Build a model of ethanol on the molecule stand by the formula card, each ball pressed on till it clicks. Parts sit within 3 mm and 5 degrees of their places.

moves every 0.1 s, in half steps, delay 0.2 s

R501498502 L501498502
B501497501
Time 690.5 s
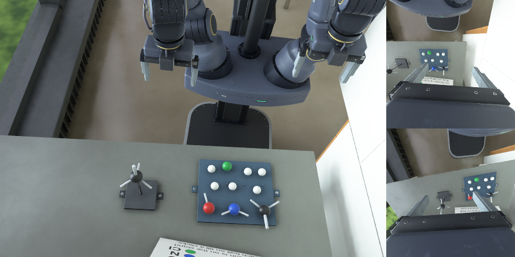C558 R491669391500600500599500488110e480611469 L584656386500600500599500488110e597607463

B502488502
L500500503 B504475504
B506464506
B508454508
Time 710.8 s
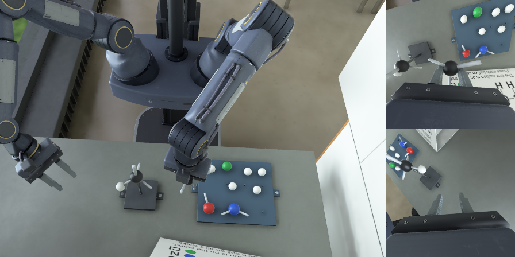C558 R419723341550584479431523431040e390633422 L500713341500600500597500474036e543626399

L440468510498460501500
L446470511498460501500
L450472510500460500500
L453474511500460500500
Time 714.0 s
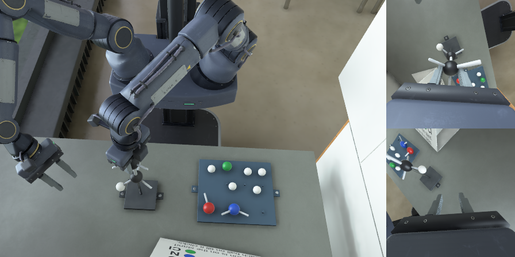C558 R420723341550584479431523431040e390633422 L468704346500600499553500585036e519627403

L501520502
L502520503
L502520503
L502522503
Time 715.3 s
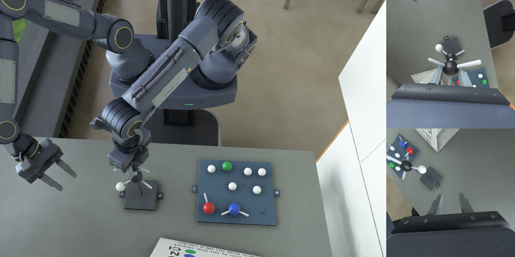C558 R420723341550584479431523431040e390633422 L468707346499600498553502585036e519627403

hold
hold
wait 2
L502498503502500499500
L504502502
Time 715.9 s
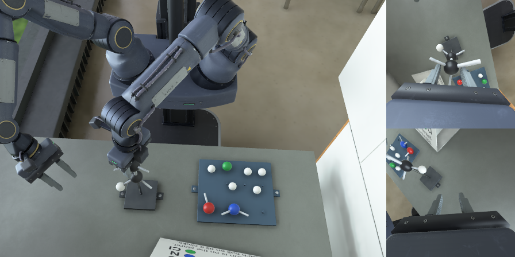C558 R420723341550584479431523431040e390633422 L468705346499600498553502585054e520626403

hold
hold
hold
L502492503502504499500
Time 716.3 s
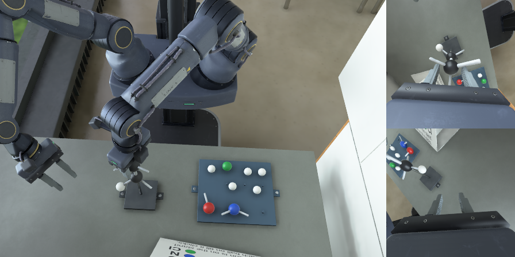C558 R420723341550584479431524431040e390633422 L468706346500600499553501585054e519627403

L505484504503508500500
L509472506507516502500
L516462505512524503486
L526460508515530504500
L536462508518532504500
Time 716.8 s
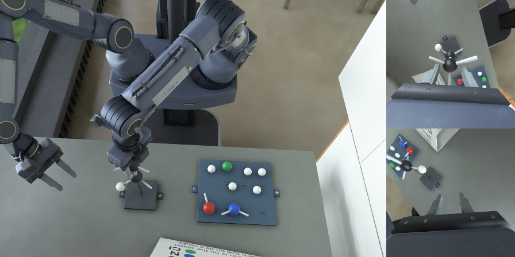C558 R420723341550584479431523431040e390633422 L469701347499600503560498580054e521627402

L549468508518534504500
L560478510517534502500
L574490509517532502500
L582502508518532504500
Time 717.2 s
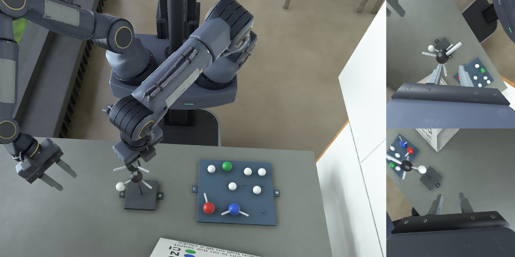C558 R420723341550584479431524431040e390633422 L477694348499599515577491563040e528627400

L590512507518532504500
L596524508517532502500
L600534507515532504500
L599540505515530504500
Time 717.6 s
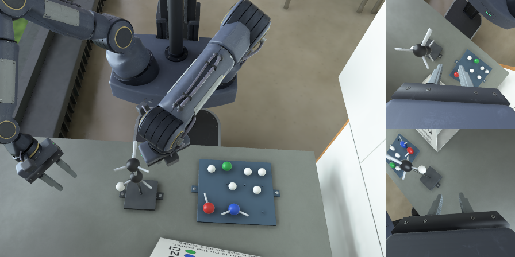C558 R420723341550584479431524431040e390633422 L495696349501596528590487541040e538627398

L596546505514528502500
L592550503514526502500
R501498502 L594556502514528502500
L591558501512528503500e538530477
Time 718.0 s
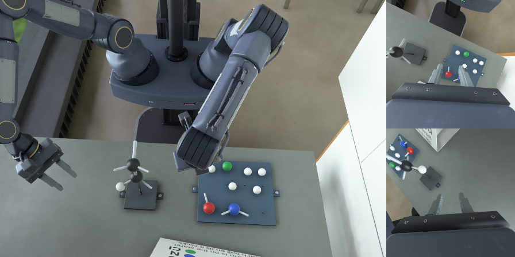C558 R420723341550584479431524431040e390633422 L515705350506593537597486519040e547630396

L586560500512526503500
L587566499514526502500
L582566498514528502500
L579568498514530502500
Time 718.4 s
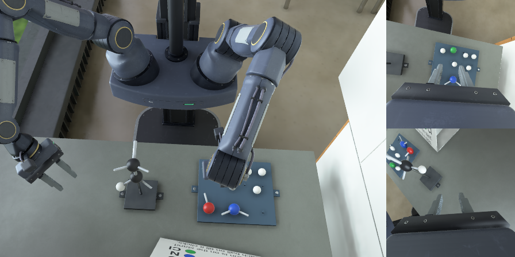C558 R420723341550584479431523431040e390633422 L534718350512589545599488498040e554637391

L573568500514532502500
L568570501515532504500
L558564501515532504500
L548558501515532504500
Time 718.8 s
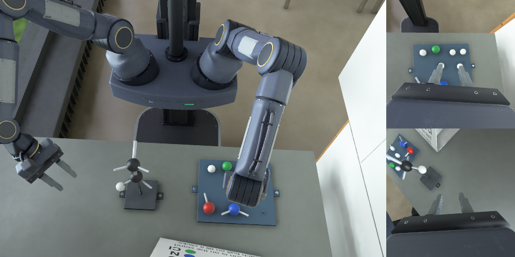C558 R420723341550584479431523431040e390633422 L551733350521583551596491474040e558646385

L535550503514530502500
L524540505511526502500
L515528504508518501500
L508514504504510502500
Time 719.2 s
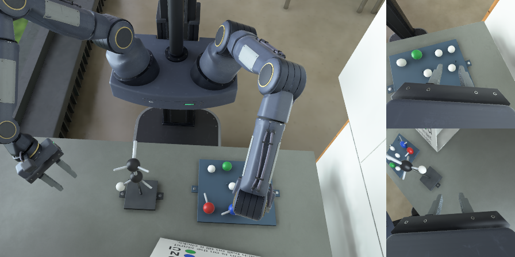C558 R420723341550584479431523431040e390633422 L560745350531578554588498453040e558655380

L504506505
hold
hold
hold
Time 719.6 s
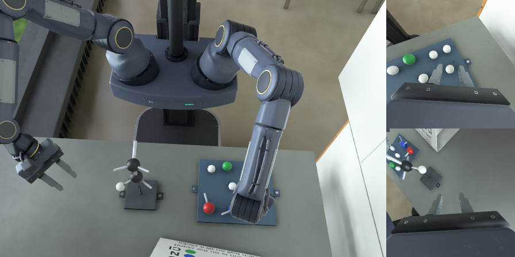C558 R420723341550584479431523431040e390633422 L561748351534577554585500447040e558656379

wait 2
L500500500
hold
L498498501
L500498503
hold
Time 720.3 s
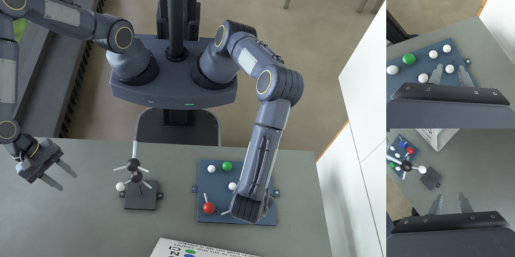C558 R420723341550584479431523431040e390633422 L561748350534577554585500447040e558656379

hold
L504510505
L504520509
L507530512
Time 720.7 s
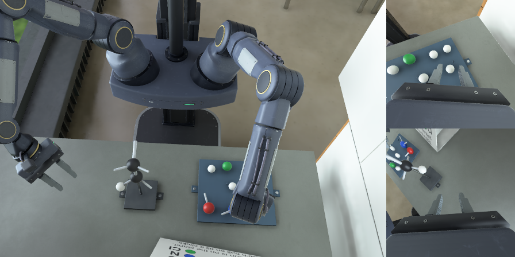C558 R420723341550584479431523431040e390633422 L561749351534577554585500447040e558656379

L507536512
L506530511
L503518508
hold
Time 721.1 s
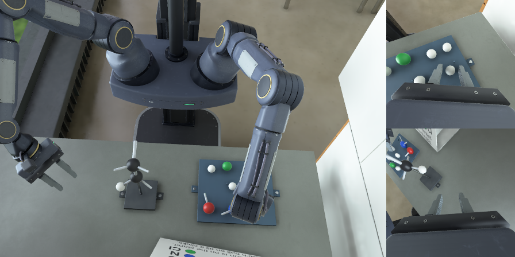C558 R420723341550584479431523431040e390633422 L562756353534577554585500447040e559659378

L502500503
L501500502500500500460
hold
hold
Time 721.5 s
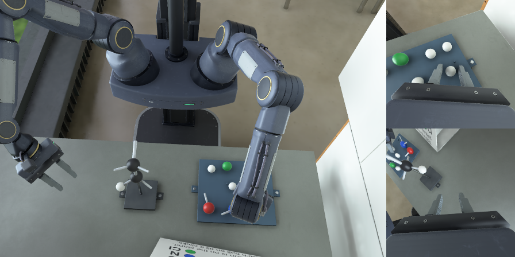C558 R420723341550584479431523431040e390633422 L563757353534577554585500447040e559660378

L501498502
hold
hold
hold
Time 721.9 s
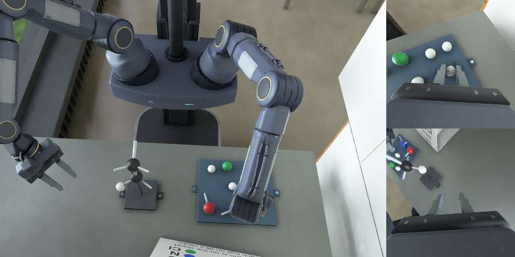C558 R420723341550584479431523431040e390633422 L563757353534577555585500447024e559660378

hold
L501494502500502503500
L498488501498504507500
L496484501494510515500
L494482502490514523500
L492480499489516528500
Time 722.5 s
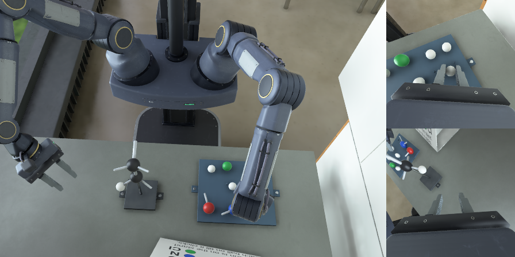C558 R420723341550584479431523431040e390633422 L562755353532580552583504444024e561657380

L486480498489518531500e542470529
L480482497489518531500
L476482495489518531500
L468482494489518531500
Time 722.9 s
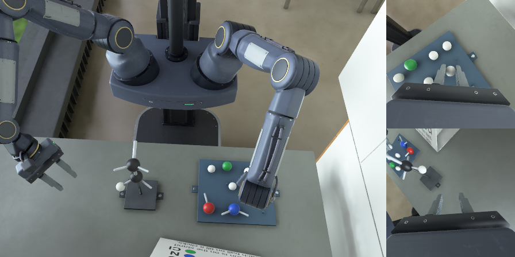C558 R420723341550584479431524431040e390633422 L559751352519589541573515433024e569649386

L462482493489518531500
L458484494489518531500
L453484491490518533500
L447486490489518531500
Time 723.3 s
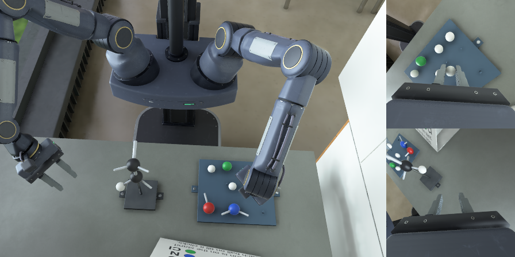C558 R420723341550584479431523431040e390633422 L551747350503595532558524422024e574646391

L442484489489518531500
L437484490489518531500
L436484488489518531500
L432486486487518532500
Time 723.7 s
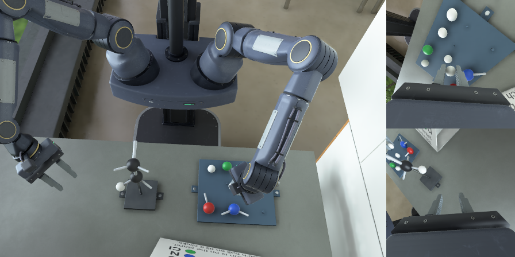C558 R420723341550584479431523431040e390633422 L539744348485596525541529413024e578646393

L431486485490518533500
L429486486490518533500
L429486486489518531500
L429484486487518532500
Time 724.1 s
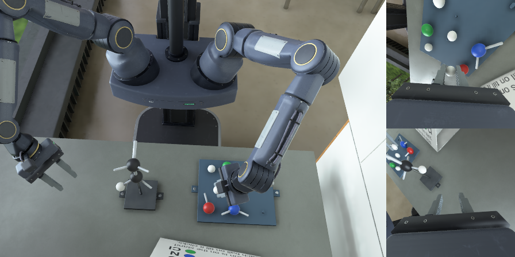C558 R420723341550584479431523431040e390633422 L525741344466592520522529407024e580650391

L432484486489518531500e511542484
L435486487489518531500
L436486488489518531500
L439486489489518531500
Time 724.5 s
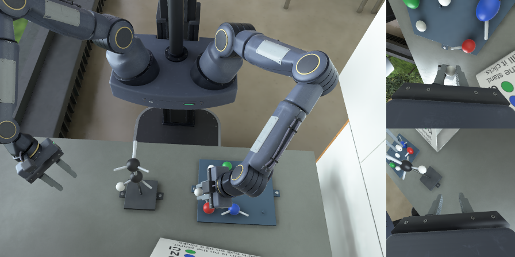C558 R420723341550584479431523431040e390633422 L509739341448584519502523403024e582658388

L440488490487518532500
L447488490487518532500
L451486492489518531500
L456488495489518531500
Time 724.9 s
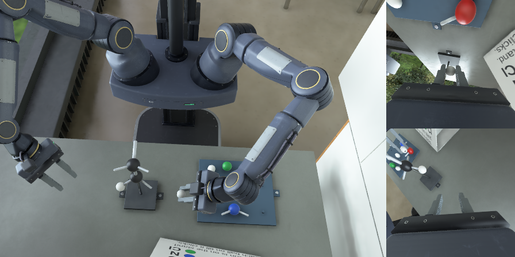C558 R420723341550584479431523431040e390633422 L497736338433571520484512402024e583668384

L462490496489518531500
L466490498489518531500
L472490499489518531500
L474490502489518531500
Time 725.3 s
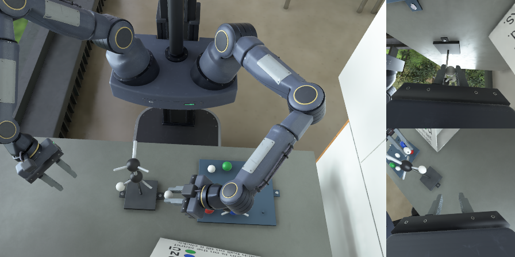C558 R420723341550584479431523431040e390633422 L488734337421557524470499405024e582680381

L477490502489518531500
L481490504490516530500
L486492505492514526500
L490494507493510518500
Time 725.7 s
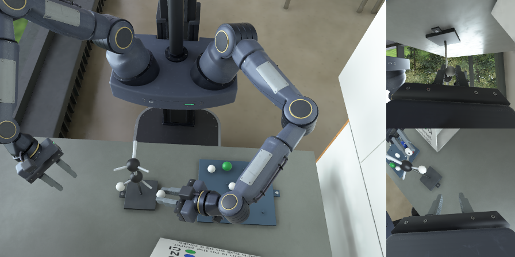C558 R420723341550584479431523431040e390633422 L483732337414540531459483410024e580692380

L492496506496508511500
hold
L500498503500500503500
hold
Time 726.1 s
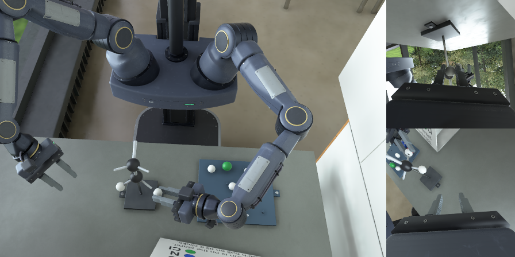C558 R420723341550584479431523431040e390633422 L481731337412533535456476413024e578696379

L501498502500500500500
hold
hold
L495498506
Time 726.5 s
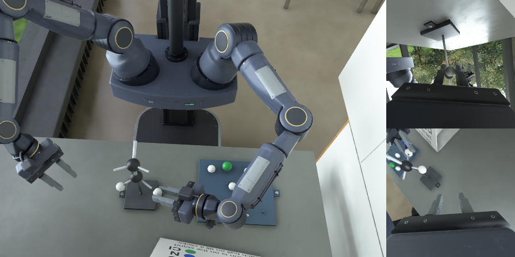C558 R420723341550584479431523431040e390633422 L481731337412533535456476413024e578696379

L487498510
L486496511
L486494511
L485490514
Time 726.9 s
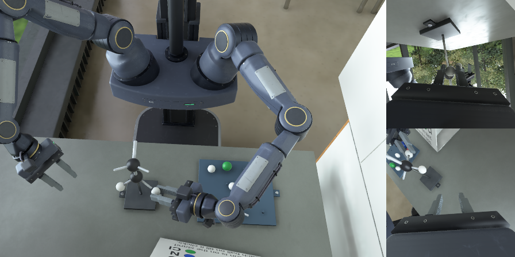C558 R420723341550584479431523431040e390633422 L479731339412533535456476413024e578696379

L482490516
L481490514
L479490516
L478488517
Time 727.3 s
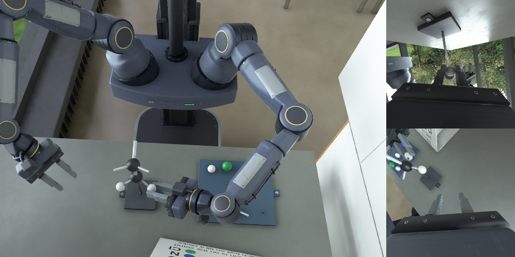C558 R420723341550584479431523431040e390633422 L477730340412534534457476413024e578695379

hold
hold
L493496508
L506500501
L507502500
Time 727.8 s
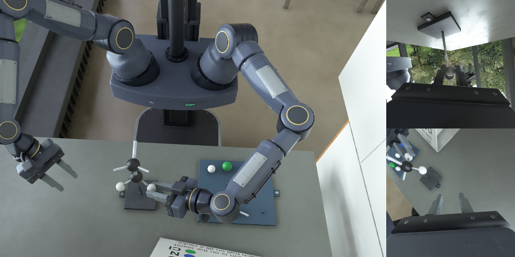C558 R420723341550584479431523431040e390633422 L477730340412534534457476413024e578694379

L506502498
hold
hold
L506502498499500498516
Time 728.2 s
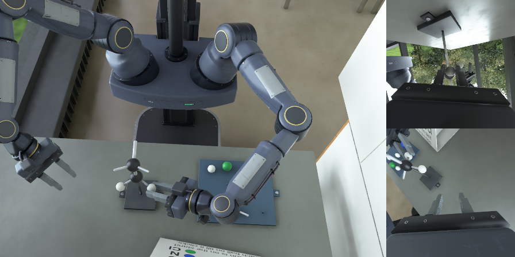C558 R419723342550584478431523431040e390633422 L477730340412532535456476413024e578695379

hold
hold
hold
hold
hold
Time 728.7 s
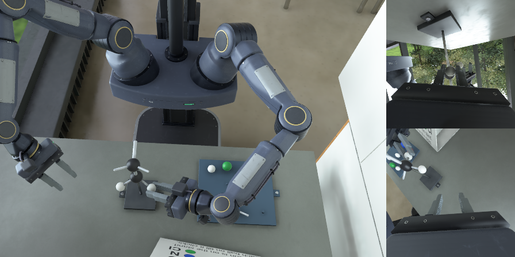C558 R420723341550584479431524431040e390633422 L477730340412533535457476413035e578695379

hold
hold
L506500501498500497500
L513500498497500492500
L524500495492498483500
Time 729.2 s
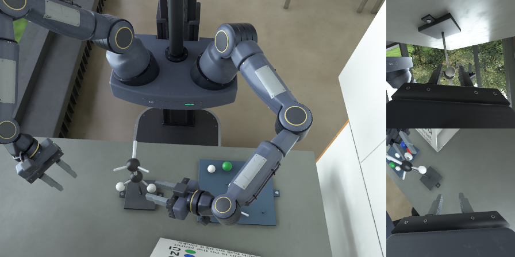C558 R420723341550584479431523431040e390633422 L478730340412533535456476413040e578695379

L532502493488498474500
L539504495486498468500
L544506499486498465500
L551508504485498464500e514438515
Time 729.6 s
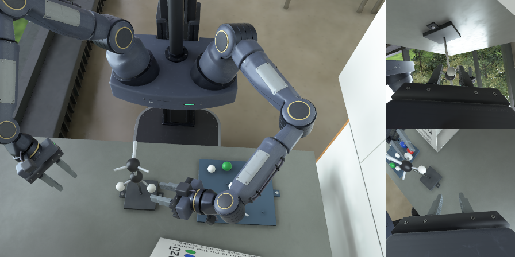C558 R420723341550584479431523431040e390633422 L483731338418548531454477414040e580685380

L554512509485496466500
L560514513486496465500
L565514516485498464500
L567514522485498464500
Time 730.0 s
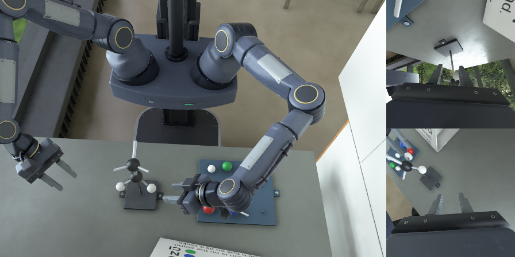C558 R420723341550584479431523431040e390633422 L494734339432570523451480415040e584671384

L572516526485498464500
L575516526485498464500
L575516526485498464500
L573514527485496464500
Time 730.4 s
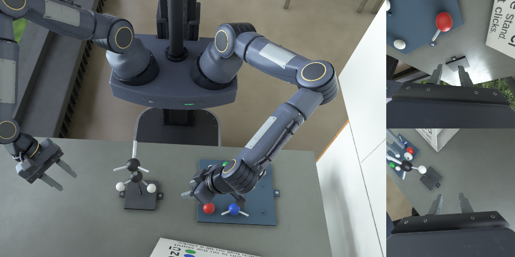C558 R420723341550584479431523431040e390633422 L509737344453587514447485416040e586657391

L573514527485496464500
L569512525486498465500
L567512525486498465500
L558512521485498464500e478462517
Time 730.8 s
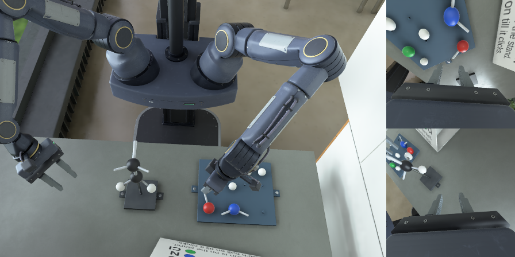C558 R420723341550584479431523431040e390633422 L524740349478597503446490416040e584644398

L552514519485496464500
L544514515483496465500
L537516512483498465500
L526518508487498467500
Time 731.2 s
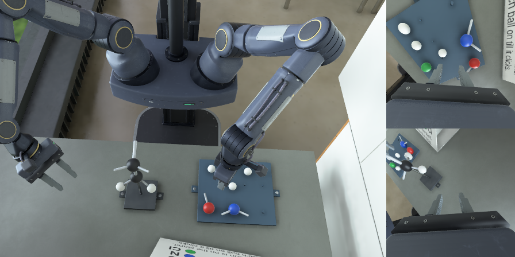C558 R420723341550584479431523431040e390633422 L536744353503600492446495416040e578637401

L519520506490498470500
L512516503493498480500
L508510501494498489500
L504504502
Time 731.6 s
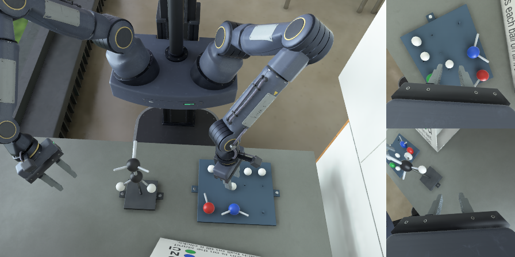C558 R420723341550584479431523431040e390633422 L541748354526595483447500415040e570636396

hold
hold
hold
L502510499
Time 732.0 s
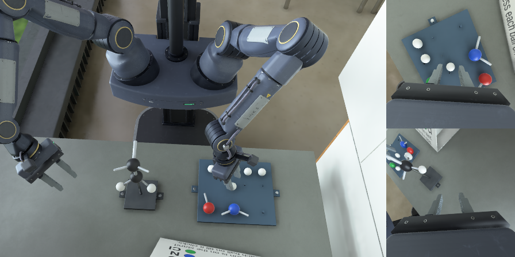C558 R420723341550584479431523431040e390633422 L542749354529594482447500415040e569636396

L503522498
L506534498
L506536498
L504528499
L504516499
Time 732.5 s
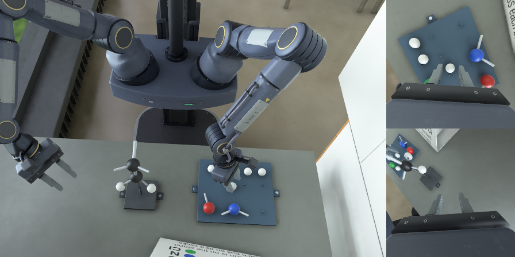C558 R420723341550584479431523431040e390633422 L542754354529594482447500415040e568640392

L503506500
hold
hold
L501498502500500500460
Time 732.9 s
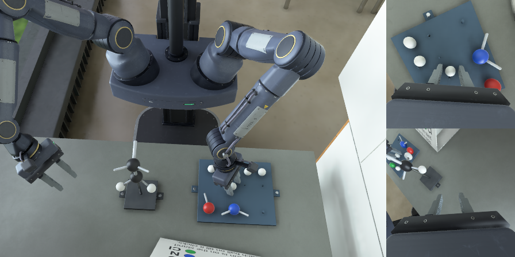C558 R420723341550584479431523431040e390633422 L543757353529594482447500415040e568641391

hold
hold
hold
hold
hold
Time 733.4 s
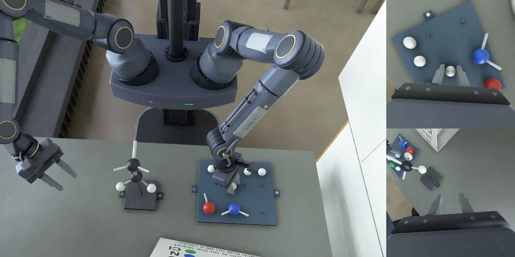C558 R420723341550584479431523431040e390633422 L543757353529594482447500415024e568641391

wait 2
L498492501502500503500
L494482499505500506500
L488470494508500514500
L480458490514500522500
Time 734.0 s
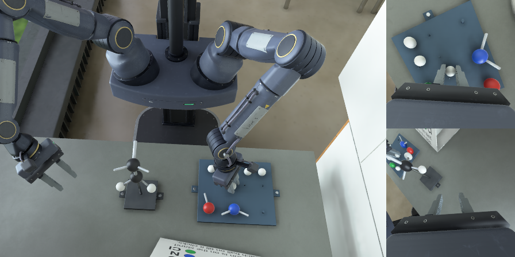C558 R420723341550584479431523431040e390633422 L542756353527595484447500415024e569640392

L468448484516500528500
L454440479519500531500
L446436475520500533500
L437430473520500533500e521524492
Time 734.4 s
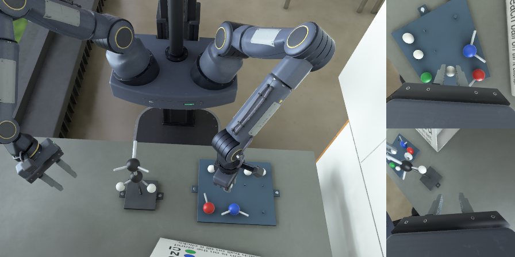C558 R420723341550584479431523431040e390633422 L536745350509599495447500415024e575639396

L432430473519500531500
L428426471520500530500
L428426474520500530500
L425426477519500531500
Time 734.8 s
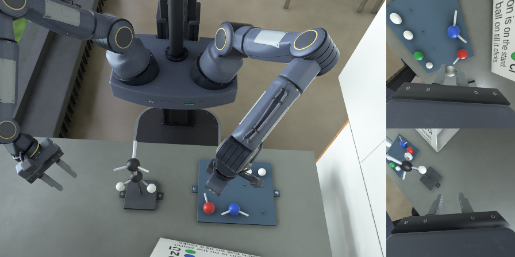C558 R420723341550584479431523431040e390633422 L522730343485598509447500415024e577644394

L423426481519500531500
L421426482519500531500
L421430485519500531500
L426438491520500530500
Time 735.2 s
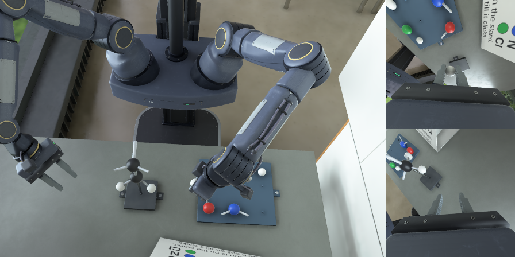C558 R420723341550584479431523431040e390633422 L505714338464590522447500415024e573649388

L429444496521500532500
L434454499519500531500
L444468505517498530500
L453478508515498526500
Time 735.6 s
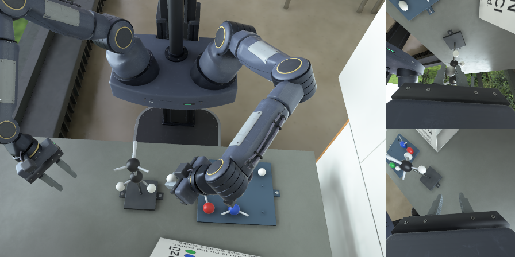C558 R420723341550584479431523431040e390633422 L490702336445576535447500415024e566656381

L470488507512500519500
L483496508507500512500
L492500506
hold
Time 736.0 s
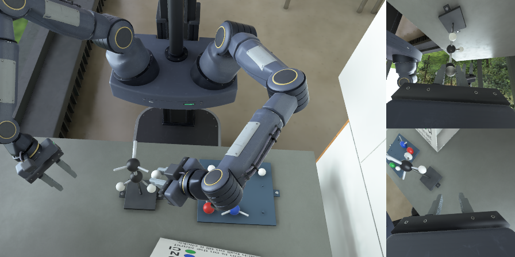C558 R420723341550584479431523431040e390633422 L482700337435564541447500415024e565661379

hold
hold
L495502506
L490504510
L487506512
